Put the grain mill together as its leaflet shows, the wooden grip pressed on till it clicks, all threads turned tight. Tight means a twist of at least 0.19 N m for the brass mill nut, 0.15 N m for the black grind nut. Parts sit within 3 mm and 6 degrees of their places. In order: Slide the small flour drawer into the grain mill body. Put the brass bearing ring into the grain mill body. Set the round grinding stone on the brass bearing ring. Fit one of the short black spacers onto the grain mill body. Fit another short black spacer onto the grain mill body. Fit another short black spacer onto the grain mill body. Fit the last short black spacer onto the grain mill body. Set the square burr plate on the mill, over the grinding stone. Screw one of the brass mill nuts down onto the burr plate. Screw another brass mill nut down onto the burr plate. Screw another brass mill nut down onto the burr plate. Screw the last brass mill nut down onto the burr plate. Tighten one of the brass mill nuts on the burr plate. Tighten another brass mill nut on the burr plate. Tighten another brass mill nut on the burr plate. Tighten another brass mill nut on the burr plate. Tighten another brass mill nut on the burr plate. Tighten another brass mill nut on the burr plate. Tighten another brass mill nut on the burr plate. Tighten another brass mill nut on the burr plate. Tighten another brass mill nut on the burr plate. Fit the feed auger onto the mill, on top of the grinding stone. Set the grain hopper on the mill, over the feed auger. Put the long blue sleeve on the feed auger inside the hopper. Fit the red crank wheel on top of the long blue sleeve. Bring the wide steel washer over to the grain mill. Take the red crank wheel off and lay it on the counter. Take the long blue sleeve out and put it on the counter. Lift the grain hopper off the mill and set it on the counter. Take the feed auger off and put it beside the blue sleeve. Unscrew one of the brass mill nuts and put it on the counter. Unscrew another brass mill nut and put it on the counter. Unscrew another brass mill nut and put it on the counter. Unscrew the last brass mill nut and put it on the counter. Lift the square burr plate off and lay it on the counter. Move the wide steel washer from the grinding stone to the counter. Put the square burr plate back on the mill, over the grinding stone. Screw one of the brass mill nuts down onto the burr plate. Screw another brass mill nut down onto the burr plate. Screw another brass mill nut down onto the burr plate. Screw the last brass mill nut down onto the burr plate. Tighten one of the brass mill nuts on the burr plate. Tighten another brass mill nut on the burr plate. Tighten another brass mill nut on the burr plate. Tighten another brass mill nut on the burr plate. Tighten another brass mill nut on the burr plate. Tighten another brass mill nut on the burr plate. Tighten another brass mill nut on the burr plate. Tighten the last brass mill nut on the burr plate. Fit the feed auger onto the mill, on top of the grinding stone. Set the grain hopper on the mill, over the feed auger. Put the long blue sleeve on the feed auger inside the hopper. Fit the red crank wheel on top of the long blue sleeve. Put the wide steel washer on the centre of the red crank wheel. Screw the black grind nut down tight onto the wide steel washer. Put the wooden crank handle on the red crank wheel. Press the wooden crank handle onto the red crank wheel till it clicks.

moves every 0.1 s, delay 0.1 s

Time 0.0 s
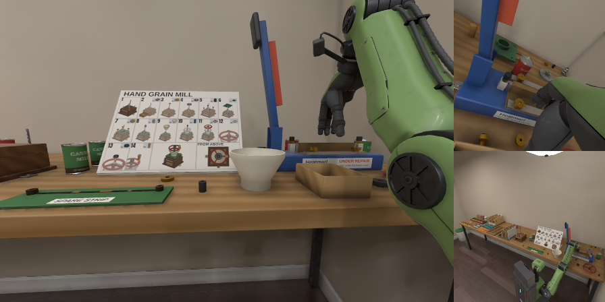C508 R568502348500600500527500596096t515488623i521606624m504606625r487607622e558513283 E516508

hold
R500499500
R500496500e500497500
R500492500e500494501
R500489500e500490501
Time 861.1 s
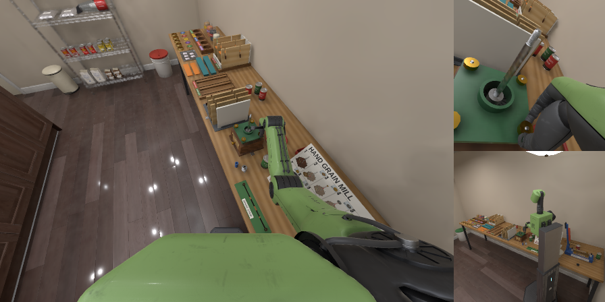C558 R550669385505600500501500600007t516531624i516562625m507544564r490542556e550619287 E500558

R497501499501484489500
R497501499501485489500
R498501499501485489500
R498501498502485489500
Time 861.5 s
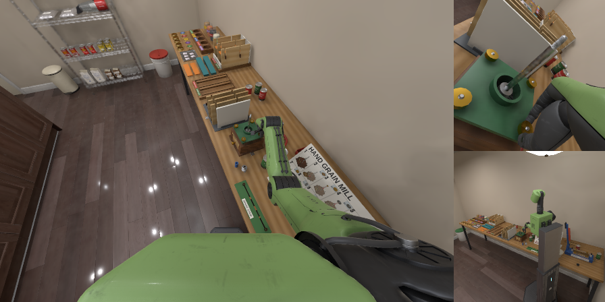C558 R550669385518598504481499598008t516531624i515562625m507545563r490543556e549620287 E500558

R498501498503485489500
R498501498504485489500
R498501497504486489500
R498501498503489491500
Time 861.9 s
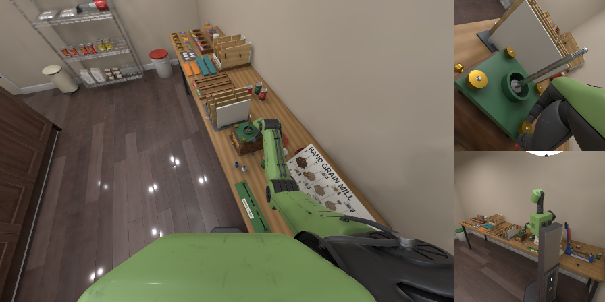C558 R549669385532594514460500592008t516531624i515562625m507545563r490543556e548621284 E500558

hold
R500501499501499499500
hold
R500500499
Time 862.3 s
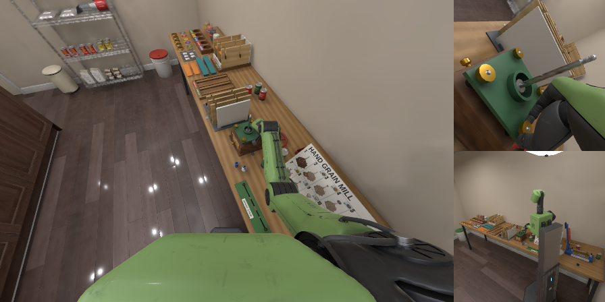C558 R549669385536591519454500589008t516531624i515562625m507545563r490543556e547623283 E500558

Rt503529488i506469486r500501500
Rt501515496i503484495
Rt500499500i500501500r500499500
Rt500498500i500501500r500499500
Rt500497500i499502500
Rt500496500i500502500
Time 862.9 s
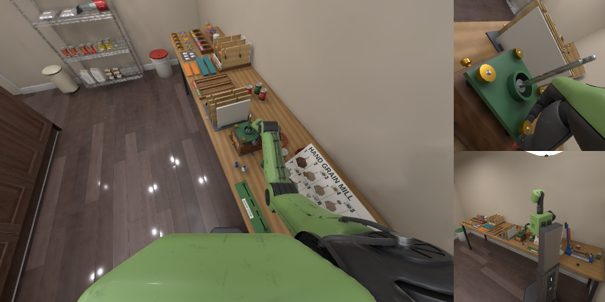C558 R549669385536591519454500589011t516529624i515565626m507545563r490542556e547623282 E500558

Rt500495500i500505499m500500502r500499503
Ri500505499m500497504r500499505
Rm500498508r500498507
Rt499499500i500501500m499499507r500499506
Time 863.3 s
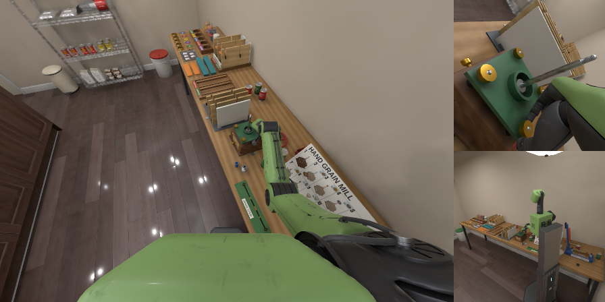C558 R549669384536591519454500589017t516524624i515570625m507543566r490541560e547623282 E500558

Rm499501506r500499505
R500499501498504503500m500500502r500500503
R501499501496509508500i500499500m500501502
R502499502496513510500
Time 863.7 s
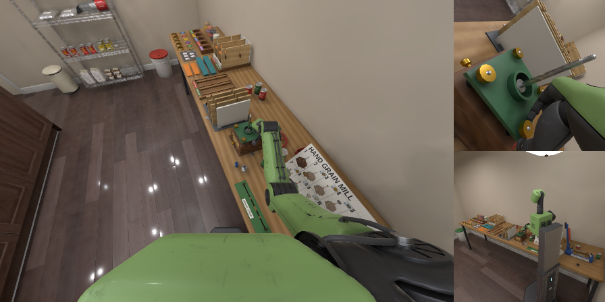C558 R549669385535592517456500590018t515524624i515571625m506543573r490540565e547623283 E500558

R502500502496515511500
R502499502497515511500
R501500500497516511500m500500501
R501499500498516511500
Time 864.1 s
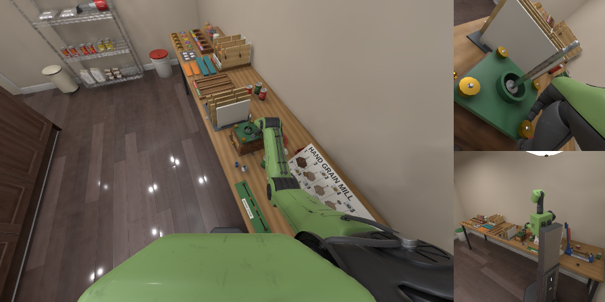C558 R550669385522597506475500597018t515523624i515570625m506543574r490540566e548620286 E500558

R502499501499516511500
R502500501499516511500
R502500500500516510500
R502500500500511508500
